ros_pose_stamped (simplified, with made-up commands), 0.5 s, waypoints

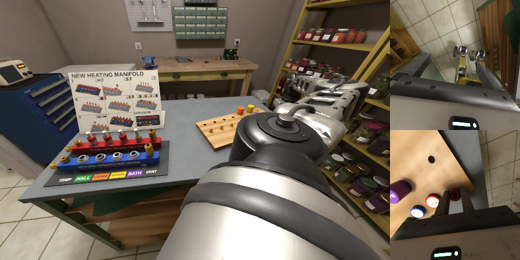R -42 -775 40, 0 -1 -100, -88 -47 1, 26. L 305 264 318, 0 0 -100, 0 -100 0, 110. Base. Head -62 38. Camera 81 -76 427, 37 -69 -62, -88 -47 0
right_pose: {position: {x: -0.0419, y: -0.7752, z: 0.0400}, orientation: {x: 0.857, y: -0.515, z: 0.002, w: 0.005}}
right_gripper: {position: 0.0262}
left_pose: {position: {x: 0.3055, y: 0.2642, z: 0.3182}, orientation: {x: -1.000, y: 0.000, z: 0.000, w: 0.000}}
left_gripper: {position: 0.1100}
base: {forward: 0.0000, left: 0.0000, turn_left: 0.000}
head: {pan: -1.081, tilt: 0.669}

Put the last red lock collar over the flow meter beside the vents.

right_pose: {position: {x: -0.0421, y: -0.7751, z: 0.0587}, orientation: {x: 0.857, y: -0.515, z: 0.001, w: 0.003}}
right_gripper: {position: 0.0179}
left_pose: {position: {x: 0.3054, y: 0.2643, z: 0.3182}, orientation: {x: -1.000, y: 0.000, z: 0.000, w: 0.000}}
